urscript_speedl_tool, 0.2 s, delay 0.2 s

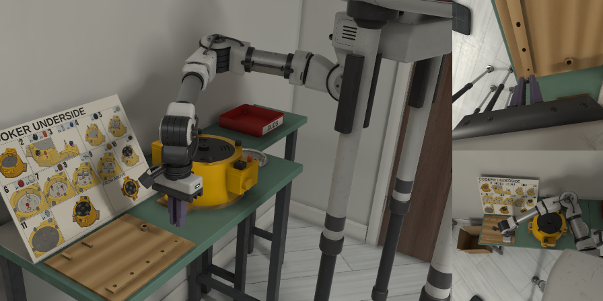R -89 613 971, 1 100 0, -84 1 54, 9. Base. Camera 1447, 2 41 91, 100 -4 0

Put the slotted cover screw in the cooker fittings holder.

speedl(in_tool([-0.003, -0.002, 0.003, 0.00, 0.00, 0.00]), a=5)
rq_move(254)
set_base([0.000, 0.000, 0.00])
